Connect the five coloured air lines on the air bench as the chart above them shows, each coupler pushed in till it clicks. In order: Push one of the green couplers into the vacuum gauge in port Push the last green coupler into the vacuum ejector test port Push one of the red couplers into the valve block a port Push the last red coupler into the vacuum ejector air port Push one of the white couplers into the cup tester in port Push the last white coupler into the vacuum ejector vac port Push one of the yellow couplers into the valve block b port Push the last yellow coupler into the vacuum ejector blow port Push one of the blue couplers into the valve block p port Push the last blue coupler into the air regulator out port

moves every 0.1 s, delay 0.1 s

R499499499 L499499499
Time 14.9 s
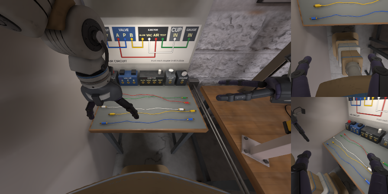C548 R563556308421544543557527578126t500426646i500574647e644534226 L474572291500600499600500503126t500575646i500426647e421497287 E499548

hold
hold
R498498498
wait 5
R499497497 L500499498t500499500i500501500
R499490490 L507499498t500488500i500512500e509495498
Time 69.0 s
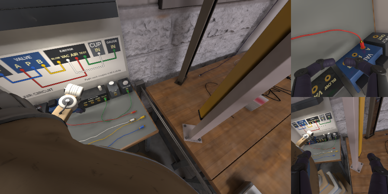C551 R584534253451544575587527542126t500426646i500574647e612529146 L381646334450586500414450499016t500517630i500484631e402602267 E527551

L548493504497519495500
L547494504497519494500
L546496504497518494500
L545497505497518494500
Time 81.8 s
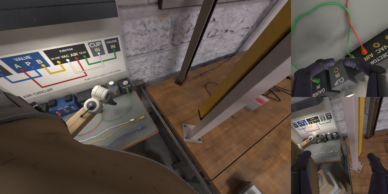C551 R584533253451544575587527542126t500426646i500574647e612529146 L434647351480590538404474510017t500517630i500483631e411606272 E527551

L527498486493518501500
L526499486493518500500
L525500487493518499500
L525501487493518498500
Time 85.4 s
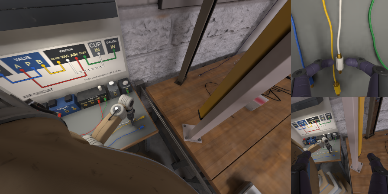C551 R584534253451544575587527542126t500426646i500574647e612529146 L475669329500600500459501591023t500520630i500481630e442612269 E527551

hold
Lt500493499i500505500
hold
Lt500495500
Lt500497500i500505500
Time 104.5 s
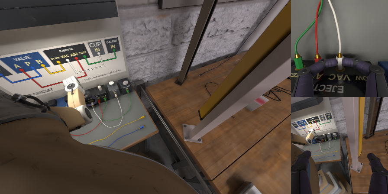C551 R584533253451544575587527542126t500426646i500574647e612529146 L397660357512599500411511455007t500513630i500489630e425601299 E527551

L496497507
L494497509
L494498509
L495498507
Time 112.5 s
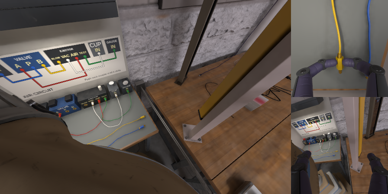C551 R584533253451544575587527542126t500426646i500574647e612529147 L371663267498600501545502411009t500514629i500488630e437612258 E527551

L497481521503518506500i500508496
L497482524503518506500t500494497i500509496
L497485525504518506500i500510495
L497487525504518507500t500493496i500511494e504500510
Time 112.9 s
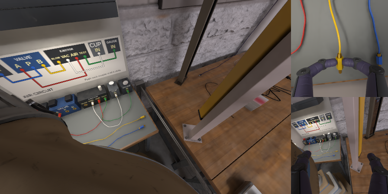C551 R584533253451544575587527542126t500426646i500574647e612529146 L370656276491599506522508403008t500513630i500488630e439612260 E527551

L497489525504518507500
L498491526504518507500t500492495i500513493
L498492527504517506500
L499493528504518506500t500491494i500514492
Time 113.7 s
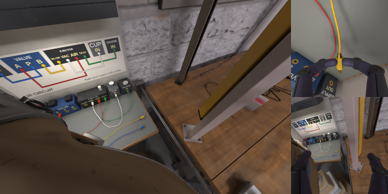C551 R584534253451544575587527542126t500426646i500574647e612529146 L368650299480595524468517407008t500513630i500488630e443612272 E527551

L505502529499519502500t500488493i500518489
L506503530498519502500
L506506529496519501500t500488491i500519487
L506508528495518500500
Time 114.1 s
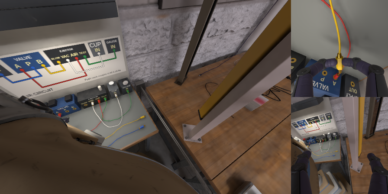C551 R584534253451544575587527542126t500426646i500574647e612529146 L371651311484595526444513418008t500512630i500488631e442611275 E527551

L505508527493518499500t500487491i500521486
L505509526492517498500
L503510525491516498500t500486490i500522485
L500510525490516497500
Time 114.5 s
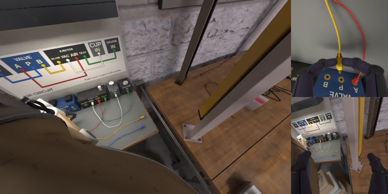C551 R584534253451544575587527542126t500426646i500574647e612529146 L373655323491598519425506434008t500512630i500488631e435611275 E527551

L498509523490515497500t500485489i500523483
L496507519490513497500
L495506515492509497500t500484489i500525482
L495504512494506498500
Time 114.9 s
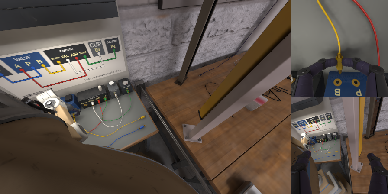C551 R584533253451544575587527542126t500426646i500574647e612529146 L373660331498600504413500450008t500512630i500488631e423608281 E527551

L497502508497504499500t500484488i500526481
L498500504
hold
hold
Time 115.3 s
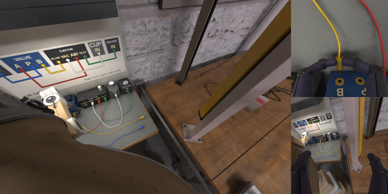C551 R584533253451544575587527542126t500426646i500574647e612529146 L371661334500600500411499454008t500512630i500488631e418606285 E527551

hold
L500499499
hold
L500499498
L500499497
hold
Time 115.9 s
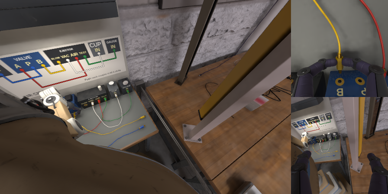C551 R584533253451544575587527542126t500426646i500574647e612529146 L372661334499600500411500454008t500512630i500488631e419606285 E527551

hold
hold
L498497507
L496497513
L495497514
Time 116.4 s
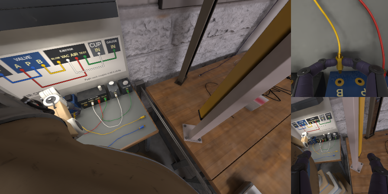C551 R584533253451544575587527542126t500426646i500574647e612529146 L371661335499600500411500454008t500512630i500488631e418606286 E527551

L494498511
L495499508
L496499508500500500500
L496498508
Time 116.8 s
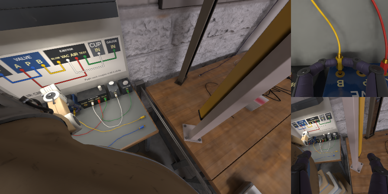C551 R584533253451544575587527542126t500426646i500574647e612529146 L369660340500600500411500454007t500512630i500488631e415603290 E527551

L495498509500500500500
L494498511
L493498511
L494498510
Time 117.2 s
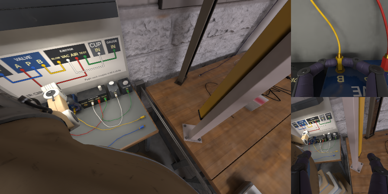C551 R584534253451544575587527542126t500426646i500574647e612529147 L368661343500600499411500454007t500512630i500488631e413601293 E527551

L496498506
L498498502
L500498498
L501498498
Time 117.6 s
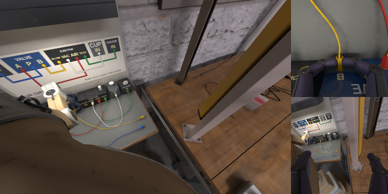C551 R584534253451543575587527542126t500426646i500574647e612529147 L367661344500600500411500454007t500512630i500488631e412600294 E527551

hold
hold
hold
Lt500491494i500514491
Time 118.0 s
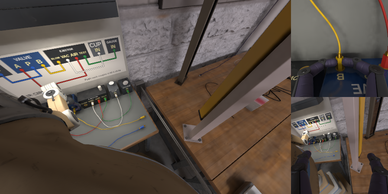C551 R584533253451544575587527542126t500426646i500574647e613529146 L368661343500600500411500454007t500512630i500488631e413601293 E527551

L500499500t500500499i500501500
Lt500502500i500498500
L501498499500500500500t500504500i500496500
L505492499t500504500i500496500
L510485498500501501500
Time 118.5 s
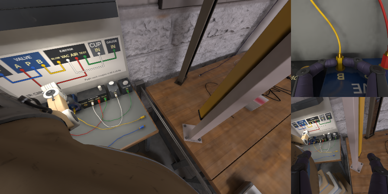C551 R584534253451544575587527542126t500426646i500574647e612529146 L368660343500600500411500454011t500515630i500487631e413601293 E527551

L518481498503505506500t500501500i500498500
L525481497506509511500
L530484497507511513500t500499500
L531487497508511513500
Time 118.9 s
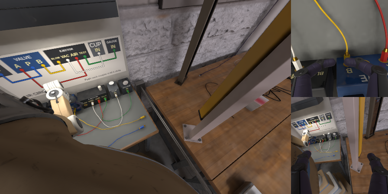C551 R584533253451544575587527542126t500426646i500574647e613529146 L375654343491600504409494460017t500518630i500484631e419606286 E527551

L532489498508511512500
L534490498508511512500
L537491498507513511500
L542491498506515510500
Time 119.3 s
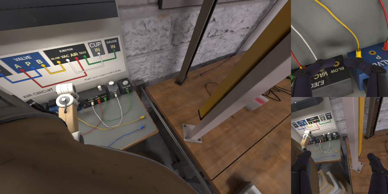C551 R584534253451544575587527542126t500426646i500574647e612529146 L387649343474595517406479473016t500517630i500484631e423610271 E527551

L546491499504516507500e479494478
L551491498502518504500e482494488
L552493498500519501500
L553494498498519499500
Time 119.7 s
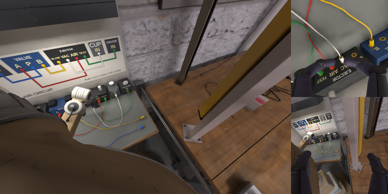C551 R584533253451544575587527542126t500426646i500574647e612529146 L407645343468590530405469493016t500517630i500484631e414608261 E527551

L552495498497519498500
L551496497497519498500
L550498497497519497500
L550500496496519497500
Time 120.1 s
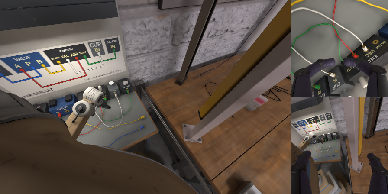C551 R584533253451544575587527542126t500426646i500574647e612529146 L428643342477591534407470519016t500517630i500484631e416609262 E527551

L549501496496518496500
L548502495497518496500
L548503494497519496500
L547504494497519496500
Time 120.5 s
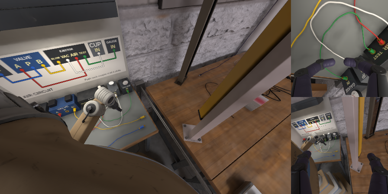C551 R584533253451544575587527542126t500426646i500574647e612529146 L449644341490594534414475544016t500517630i500484631e425611264 E527551

L546505494498518496500
L546507493498518496500
L547509493496519496500
L545510493495518496500
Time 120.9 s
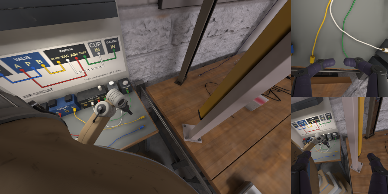C551 R584534253451544575587527542126t500426646i500574647e612529146 L470646338503595531428481567016t500517630i500484631e434612266 E527551

L541511493495516497500
L535510494495514498500
L527509495496511499500
L519507496497507499500
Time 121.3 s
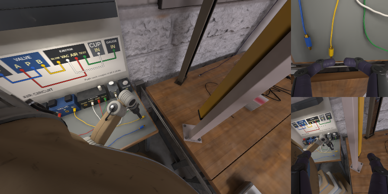C551 R584534253451544575587527542126t500426646i500574647e612529146 L488651335513597522446488583016t500517630i500484631e445612268 E527551

L509504497498504499500
hold
hold
hold
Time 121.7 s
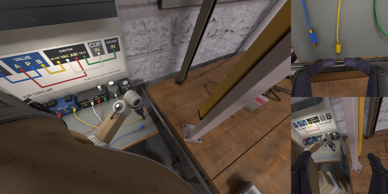C551 R584534253451544575587527542126t500426646i500574647e612529146 L494653334515597518452491587016t500517630i500484631e449612269 E527551

hold
hold
L498499500
L497499501
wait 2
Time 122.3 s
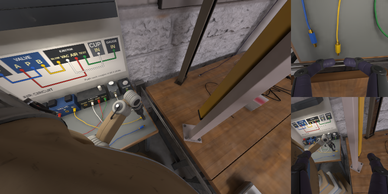C551 R584534253451544575587527542126t500426646i500574647e612529146 L493653335515597518452491587016t500517630i500484631e449612269 E527551

hold
L500506500497500503500t500503500i500497500
L500515500493501506500
L500521500490501509500t500503500
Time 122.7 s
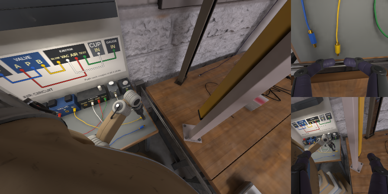C551 R584534253451544575587527542126t500426646i500574647e612529146 L493654335514598517452492587017t500517630i500483631e449612270 E527551

L500522500490501509500
L499520500492501507500
L499518500494500505500
L499514500
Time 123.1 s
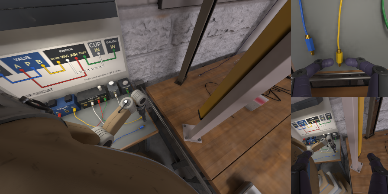C551 R584534253451544575587527542126t500426646i500574647e612529146 L493664334502600503454498589022t500520630i500481631e452610278 E527551

L499510500
L499505499
hold
hold
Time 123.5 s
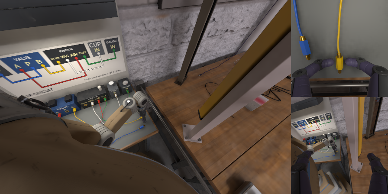C551 R584534253451544575587527542126t500426646i500574647e612529146 L493669334500600500453500588023t500520630i500481631e452609280 E527551

hold
Lt500493500i500505500
hold
Li500505500
Lt500497500i500505500
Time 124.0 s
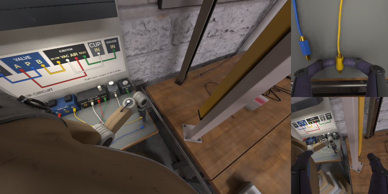C551 R584534253451544575587527542126t500426646i500574647e612529146 L493669334500600501453500588013t500514630i500485631e452609280 E527551

Lt500498500i500505500
Lt500499498i500505497
L498497500
L497491501t500497498i500507497
L494486501501499499500i500505498
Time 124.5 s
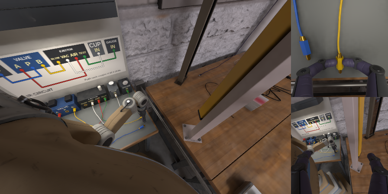C551 R584534253451544575587527542126t500426646i500574647e612529146 L493668335500600501453500588009t500514629i500488630e452609280 E527551

L491482501504496497500t500496498i500506498
L485481502507493494500t500495498i500507497
L478479504510490492500t500495497i500508496
L472479505511487492500t500494497
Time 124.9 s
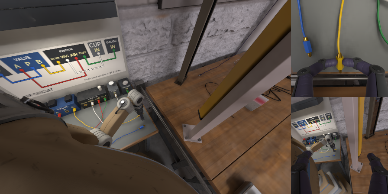C551 R584534253451544575587527542126t500426646i500574647e611529146 L489661336506599508447496585008t500513630i500488631e450611276 E527551

L469481506511485492500i500510495
L465482506511484493500t500493496i500510494
L462483506510484494500t500492496i500511494
L458485506508483495500t500492495i500512493
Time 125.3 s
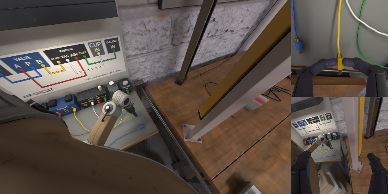C551 R584534253451544575587527542126t500426646i500574647e612529146 L476653338513596526430491571008t500513630i500488631e444612264 E527551

L456487506507482497500
L455489505505481498500t500491494i500514492
L452490504504480499500e490499489
L452492503502480499500t500490494i500515491e492499493
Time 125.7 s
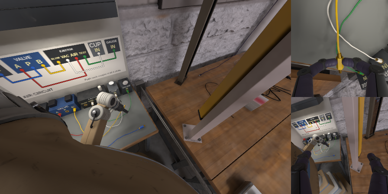C551 R584533253451544575587527542126t500426646i500574647e612529146 L458648341510592537413490549008t500513630i500488631e442612256 E527551

L451495501500480500500
L451498499499481500500t500489493i500517490
L451500497497481500500
L451502496496480499500t500488492i500518488
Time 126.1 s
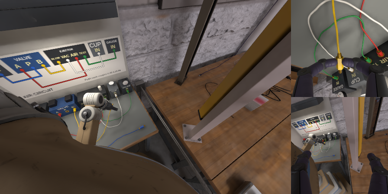C551 R584534253451544575587527542126t500426646i500574647e612529146 L438647341500592538403490523008t500513630i500488631e442612254 E527551

L453504495495480498500
L453506495494481497500t500487491i500519487
L454508494494482497500
L455510495493482496500t500486491i500521486
